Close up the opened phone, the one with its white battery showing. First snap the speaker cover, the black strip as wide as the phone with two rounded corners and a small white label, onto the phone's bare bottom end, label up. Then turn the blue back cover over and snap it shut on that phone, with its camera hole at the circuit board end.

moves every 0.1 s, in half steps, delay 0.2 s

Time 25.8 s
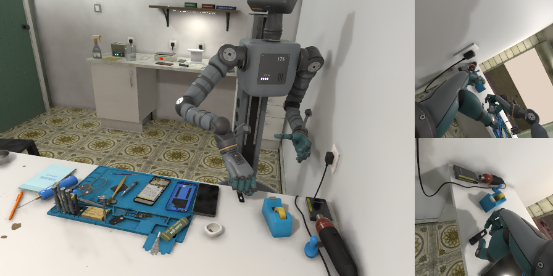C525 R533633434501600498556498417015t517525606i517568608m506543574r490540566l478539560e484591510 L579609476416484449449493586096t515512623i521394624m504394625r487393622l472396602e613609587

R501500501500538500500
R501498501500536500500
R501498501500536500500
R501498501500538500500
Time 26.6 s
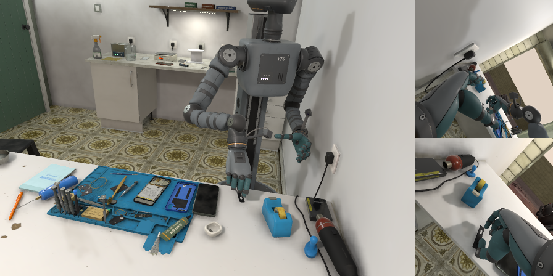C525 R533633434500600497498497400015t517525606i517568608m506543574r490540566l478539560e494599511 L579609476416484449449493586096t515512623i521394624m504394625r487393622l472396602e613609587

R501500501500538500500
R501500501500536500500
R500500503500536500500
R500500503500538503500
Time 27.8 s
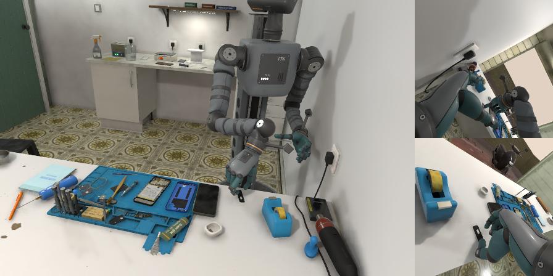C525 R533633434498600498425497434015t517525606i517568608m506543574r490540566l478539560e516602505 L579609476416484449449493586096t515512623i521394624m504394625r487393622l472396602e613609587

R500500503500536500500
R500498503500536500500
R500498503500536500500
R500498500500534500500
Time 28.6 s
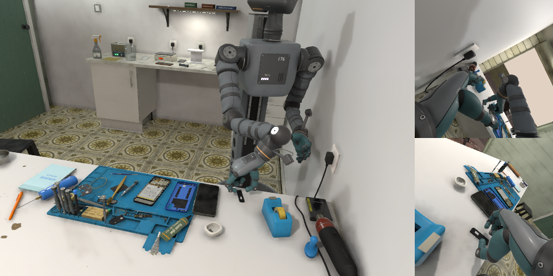C525 R533634434497600500401497486015t517525606i517568608m506543574r490540566l478539560e531596497 L579609476416484449449493586096t515512623i521394624m504394625r487393622l472396602e612609587

hold
R500508503500500500500
R500518503
R501520501
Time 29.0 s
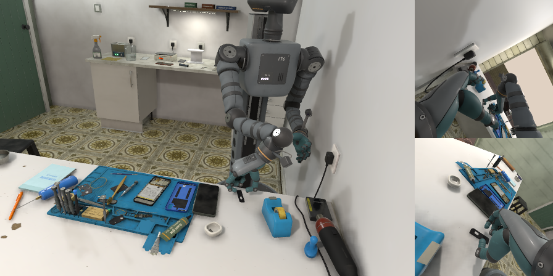C525 R533634434497600500400497491015t517525606i517568608m506543574r490540566l478539560e532595497 L579609476416484449449493586096t515512623i521394624m504394625r487393622l472396602e612609587

R501516501
R501510501
R499508501
hold
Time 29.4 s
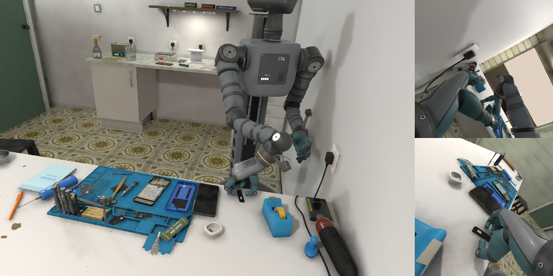C525 R533638434497600500400497492015t517525606i517568608m506543574r490540566l478539560e532595497 L579609476416484449449493586096t515512623i521394624m504394625r487393622l472396602e612609587

hold
R500502503500502500500
hold
hold
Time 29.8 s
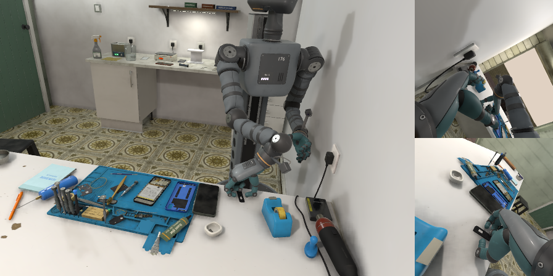C525 R533638434497600500400497491015t517525606i517568608m506543574r490540566l478539560e532595498 L579609476416484449449493586096t515512623i521394624m504394625r487393622l472396602e612609587

Rt501502501i501497500
R500500503t501505500i501495500
R499498501
R499498501i500495500
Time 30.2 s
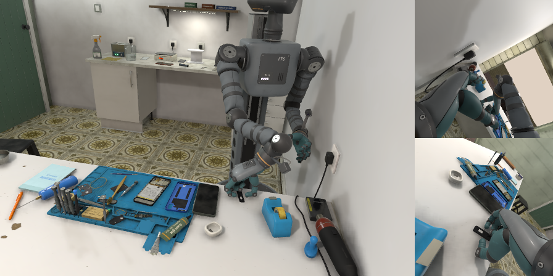C525 R533638434497600500400497492013t517526606i518567608m506543574r490540566l478539560e532595497 L579609476416484449449493586096t515512623i521394624m504394625r487393622l472396602e613609587

Ri500495500
Rt500502500i500495500
Rt500503500i501495500
Rt500503500i501495500
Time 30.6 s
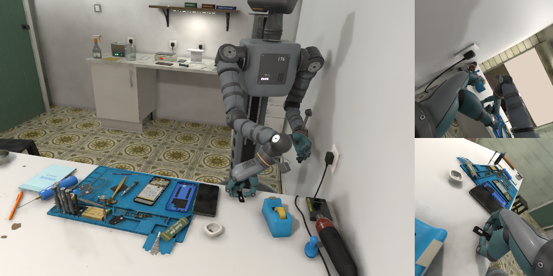C525 R533638434497600500400497492005t518531606i518560608m506543574r490540566l478539560e532595497 L579609476416484449449493586096t515512623i521394624m504394625r487393622l472396602e613609587

Rt500501499i500498498
Rt500504497i500495496m500500498r500500498l500501498
Rt501508496i502492495m500500497r500500497l501500497
Rm500500497r500500497l501501497
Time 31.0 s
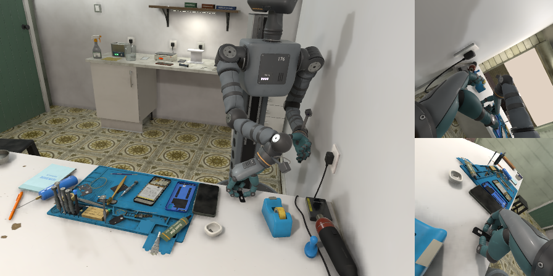C525 R533638434497600500400497492004t518532606i518559608m506543574r490540566l478539560e532595497 L579609476416484449449493586096t515512623i521394624m504394625r487393622l472396602e613609587

Rm500500497r500500497l501501497
Rm500500497r500500497
Rm500500497r500500497l500500498
hold
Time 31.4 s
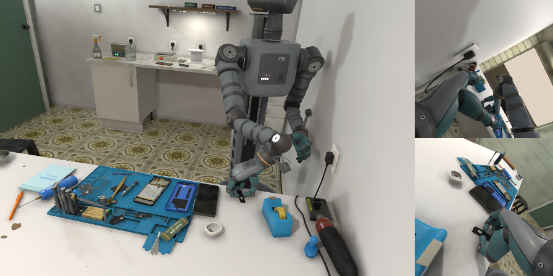C525 R533638434497600500400497492004t518532606i520559608m506543570r490540562l479540555e532595497 L579609476416484449449493586096t515512623i521394624m504394625r487393622l472396602e612609587

Ri500491495m500500497r500501497l500500498
R499496501 Lt500498501i500502501m500503500r500503500l500502501
R496484501500496500500m500500497r500501498l500501498 L496500498497500497500t500496501i500508501m500508500r500509500l500506503
R486470499500492500500 L492502497497502494500t500493501i500504501m500505500r500505500l500506503
R468464497500484500500m500501498r499501498 L485502495495504491500t500493501i500505500m500505500r500505500l500504502
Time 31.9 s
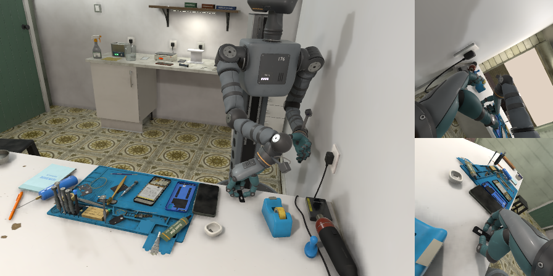C525 R533637434497600500400497492004t518532607i518559608m506543566r490541558l479540553e532595497 L579609476416484449449493586096t515511623i521396625m504396625r487395622l472397603e612609586

R449464492500476500500 L480502493491506487500t500495501i500502500m500501500r500503500
R438468492500470500500 L476504492488506484500t500486502i500508501m500505500r500503500
R435474492500466500500 L472504490487508482500t500499500i500501500m500501500e501510475
R432482491500466500500 L469502490487508482500t500490501i500505501m500503500e514510471
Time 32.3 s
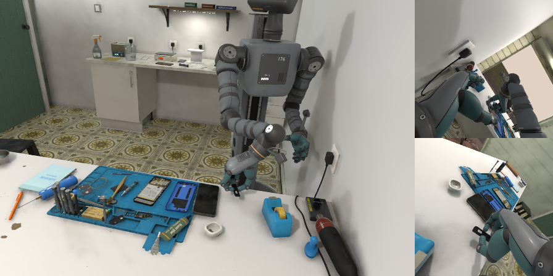C525 R525630432497600500403497478004t519532607i518559608m506544563r490542556l478541552e522598499 L575609474413489452452502588085t515503625i521403626m504401625r488402622l472402606e610611583

R430488491500468500500 L469504490487508482500t500506498i500498499m500501500e508510471
R428492493499468501500 L469502490487510482500t500499500i500501500m500502500e498508472
R429494494497466500500 L468500492485510484500t500507499i500497499m500499500l500501501e500508470
R429494494499466499500 L466500493485510484500m500499500e507508469
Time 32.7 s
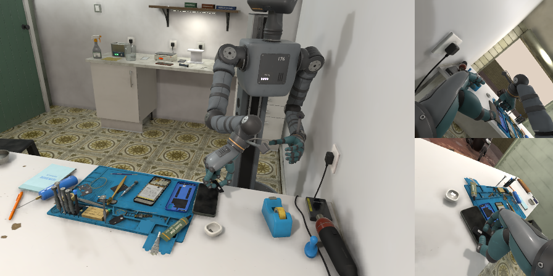C525 R510627430497600499411497454004t519532607i518559608m506544563r490542556l478541552e507599503 L568611472409496459459517589077t515498625i521406626m504404625r488403622l472402606e611613577

R428494493500468500500 L466500493485510484500l501500500e504508469
R428494493500468500500 L465496494484510485500e494506470
R429494494500468500500 L465496494484510488500e490504471
R429494494499468501500 L463496496484510488500
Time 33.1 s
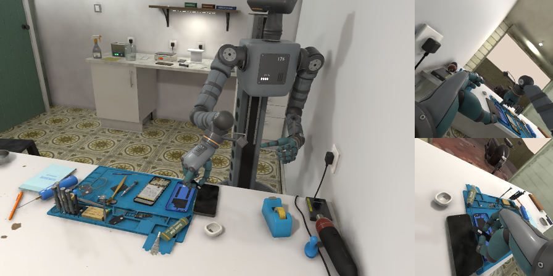C525 R494626428498600498426497433004t519532607i518559608m506544563r490542556l478541552e493597509 L560611470406503466469532589083t515502625i521404625m504404625r488403622l472403606e611614571

R428494493499466501500 L465494497484510488500l499500500
R428494493500466500500 L466492499484510488500e501504469
R429494494500468500500 L469492499485510489500e508504468
R434496493499470501500 L473494500486508491500e504502472
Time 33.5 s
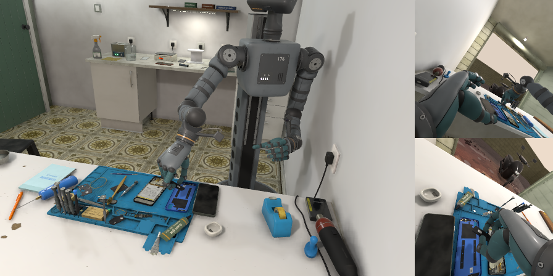C525 R477625426499600498446497416004t519532607i518559608m506544563r490542556l478541552e482592514 L552610469404508473479546587083t515502625i521404625m504404625r488403622l472403606e610615565

R438502492499474501500 L476494500486508494500e498500477
R450516486499480501500 L479494500489506494500e497500479
R464528481500488500500 L483496502490506495500e501500480
R479532484500494500500 L486496502493506495500e504500483
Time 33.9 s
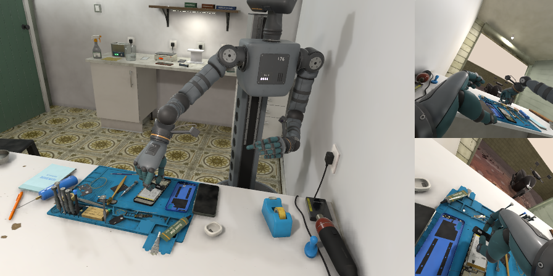C525 R463625424499600497465497406004t519532607i518559608m506544563r490542556l478541552e477586514 L546609469403512478488556582083t515502625i521404625m504404625r488403622l472403606e610615560

R489528488 L490496501494504497500e505500485
R495514494t499507495m500501499r500501499l500501499 Le505500490
R500502500 L500500503
hold
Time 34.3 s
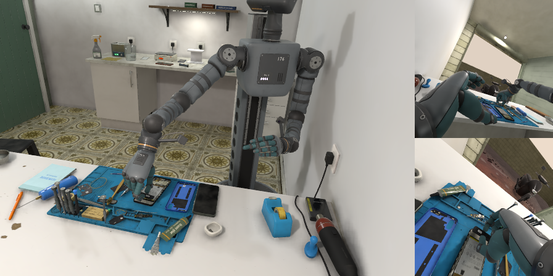C525 R458632420499600498469497405004t518532607i518559608m506544563r490542556l478541551e479586510 L542608469403514481493560580083t515502625i521404625m504404625r488403622l472403606e611615557

hold
R501506504503500500500
R500512506506500500500
R500514506504502499500
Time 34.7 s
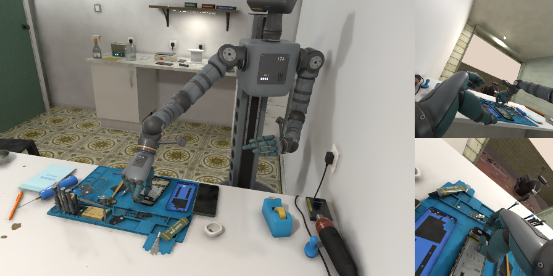C525 R458632420499600497469497405005t518532607i518559608m506545563r490543555l478542551e479586510 L542608469403514481493560580083t515502625i521404625m504404625r488403622l472403606e611615557

R501510504504502499500
R501508504
R501504501
R501502501
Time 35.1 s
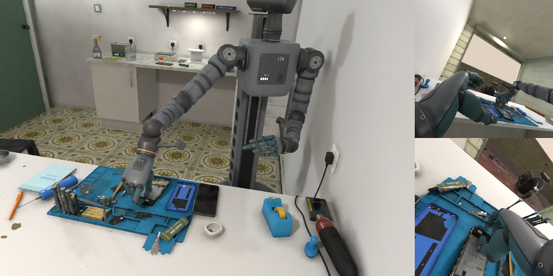C525 R458635421500600501468501405005t518532607i518559608m506545563r490543555l478542551e480586508 L542608469403514481493560580083t515502625i521404625m504404625r488403622l472403606e611615557

hold
hold
Rt500504498i501496498
Rt500501500i500499500
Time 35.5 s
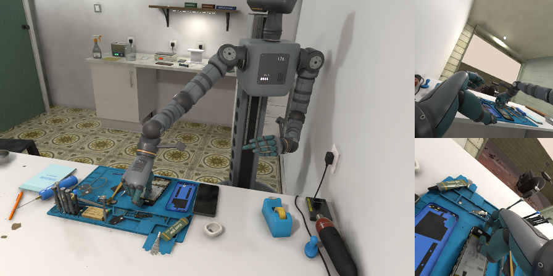C525 R458636421500600501468501405005t518532607i518559608m506545563r490543555l478542551e480586508 L542608469403514481492560580083t515502625i521404625m504404625r488403622l472403606e611615557

Rt500499500i500501500
R503500503t500498500i500502500
Rt500497501i499503500
Rt500496501i499504501
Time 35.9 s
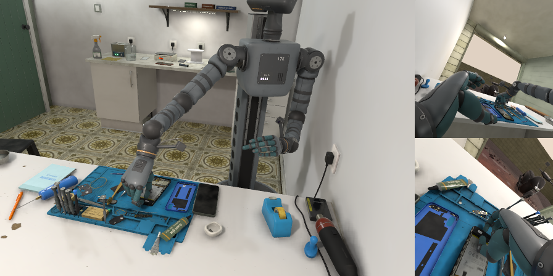C525 R458636421500600502468501405005t518532607i518559608m506545563r490543555l478542551e480586508 L542608469403514481493560580083t515502625i521404625m504404625r488403622l472403606e611615557

Rt499493501i499507500m500499504r500499504l501498503
Rt499492501i499505500m500498507l500499503
Rt499494500m500498507r500498506l501498506
Rm500500506r500499504l500499504
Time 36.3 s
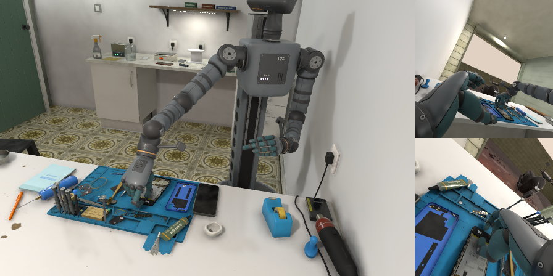C525 R458636421500600502468501405011t518528607i517564608m506545564r490542556l478541551e480586508 L542608469403514481492560580083t515502625i521404625m504404625r488403622l472403606e611615557

Rt500498499m500500505r500500504l500500503
Rt500499500r500500502l500500502
Rt500500499m500500502r500500502
Rt500501500r500500502l501500501
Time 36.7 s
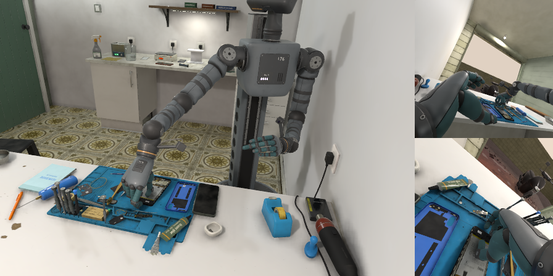C525 R458636421500600502468502405017t517523606i517567608m506543572r490541563l478540557e480586508 L542608469403514481493560580083t515502625i521404625m504404625r488403622l472403606e611615557

R500488503497500500500t500502500r500500502l501500501
R501472504496500501500t500503501
R501464504490500504500t500503500
R501470507480500508500
R504478510473498509500
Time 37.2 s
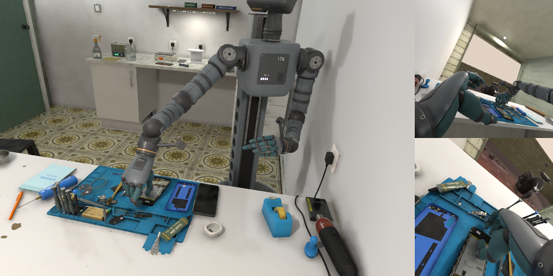C525 R458634421500600500468500405016t517524606i517567608m506543574r490541566l479540559e479586509 L542608469403514481493560580083t515502625i521404625m504404625r488403622l472403606e611615557

R504482510470498509500
R504482510470500509500
R505484509473500509500
R504486507477498507500
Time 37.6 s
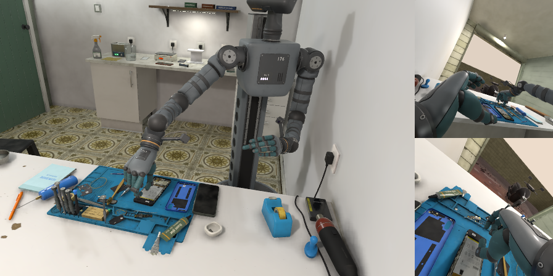C525 R458629422494598482469481407014t517526606i517567608m506543574r490541566l479540559e476590520 L542608469403514481493560580083t515502625i521404625m504404625r488403622l472403606e611615557

R504488507481498506500
R501490507483500505500
R503492506487500504500
R501494504491500502500
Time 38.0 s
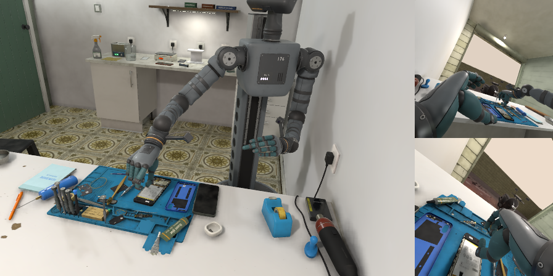C525 R458625422488592463472461412014t517526606i517567608m506543574r490541566l479540559e477595529 L542608469403514481493560580083t515502625i521404625m504404625r488403622l472403606e611615557

hold
hold
hold
hold
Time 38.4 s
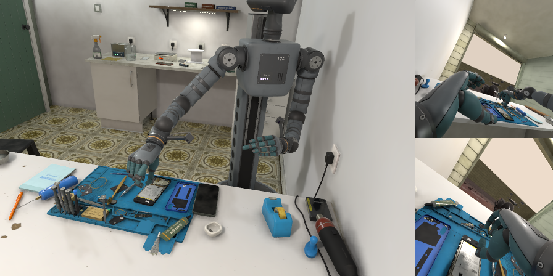C525 R458624423487590458472456415014t517526606i517567608m506543574r490541566l479540559e478596530 L542608469403514481493560580083t515502625i521404625m504404625r488403622l472403606e611615557

R503498503
R504498502
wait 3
Rt504502501i500503501m500500501
Rt525514503i498519508m499501514r500499507l500500501
Rt543532496i501547506m498530546r499507532l499500517
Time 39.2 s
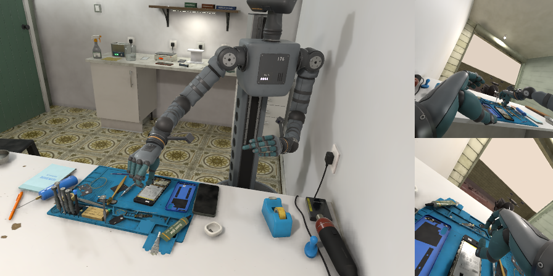C525 R459624423487590458472456415014t518527606i517568608m506543574r490541566l479540559e478596530 L542608469403514481493560580083t515502625i521404625m504404625r488403622l472403606e611615557

Rt543549482i506562493m498582543r495547553l492520540
Rt521555470i508551481m499600512r494592531l482564536
Rt495548469i509526483m500572484r494589499l480578508
Rt488529480i505510491l486556486
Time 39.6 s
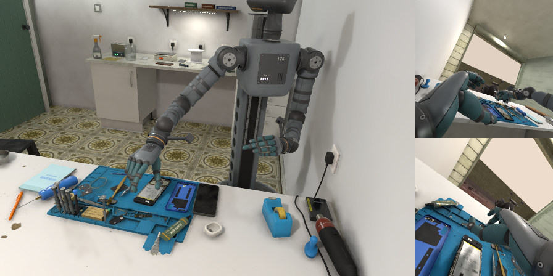C525 R459624423487590458472456415032t567566598i520626611m504600627r488567616l476549592e478596530 L542608469403514481493560580083t515502625i521404625m504404625r488403622l472403606e611615557

Rt494510492i502500501m500506495r499515489
Rt497493506i495480518m500481512r500495503l499503497
Rt494477514i491448530m500433515r502455517l502483510
Rt483464513i493421522m501405482r505414497l512441511
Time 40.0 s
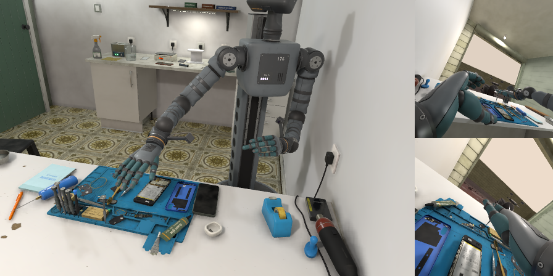C525 R459624423487590458472456415023t559601575i524637605m504642612r483637605l457619589e478596530 L542608469403514481493560580083t515502625i521404625m504404625r488403622l472403606e611615557

Rt471457502i497430507m502425456r507417459l519425480
Rt472465495m502468458r505454447l515445459
Rt481478495i500490498r502489467l510482464
Rt491492496i499500500m500498493
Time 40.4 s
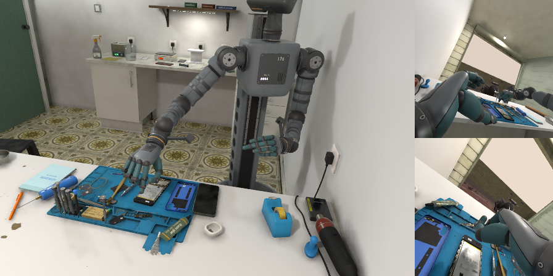C525 R459624423487590458472456415000t536561586i517553626m505546588r489543586l472545586e478596530 L542608469403514481493560580083t515502625i521404625m504404625r488403622l472403606e611615557

Rt493495497m500500495r500500497l501500495
R501506501t494496497i499503500m500500497r500500499l500500498
R501518501t498498499i500499499
R500526500t499499498i500499500
